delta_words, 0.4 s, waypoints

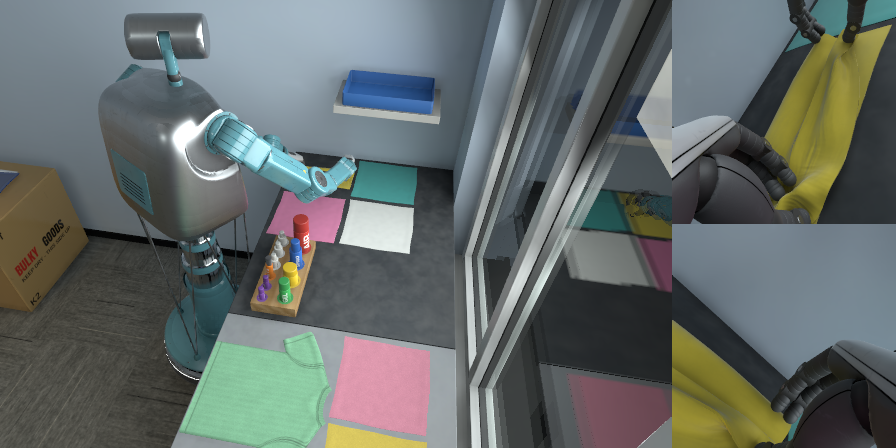R 70 1163 1563, 6 94 34, 18 -35 92, 30, tips 15 25 124, 21 69 125, 4 69 125. L -141 1178 1558, 0 100 1, -65 1 -76, 21, tips 15 -33 124, 21 -71 125, 4 -67 125. Base. Camera 1193, 1 68 73, 100 -2 0

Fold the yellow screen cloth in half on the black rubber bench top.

R right 1 down 4 away 3 ccw 1 open 1t500499500i500501500 L down 2 near 1 tipaway 0 open 3t500503501i500499500m500500500 B500500500
